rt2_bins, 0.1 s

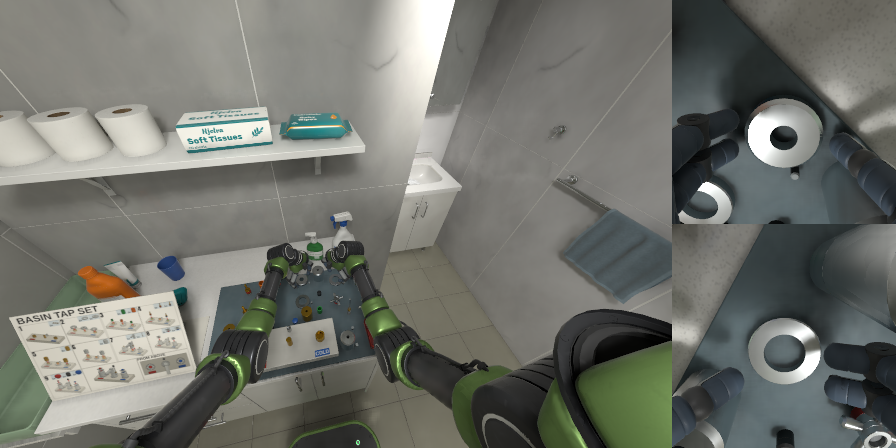R 660 -123 955, 0 -1 -100, -78 -63 0, 49, tips 0 -34 130, 12 32 131, -12 32 131. L 684 25 941, -1 1 -100, 62 -78 -2, 63, tips 0 41 145, 12 -39 146, -12 -39 146. Base. Camera 117 -16 1792, 71 -14 -69, -19 -98 0

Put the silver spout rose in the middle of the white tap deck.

0 128 128 128 128 128 128 156 128 128 128 128 128 128 128 128 128 128 128 128 128 128 128 128 128 128 128 128 128 128 128 128 128 128 128 128
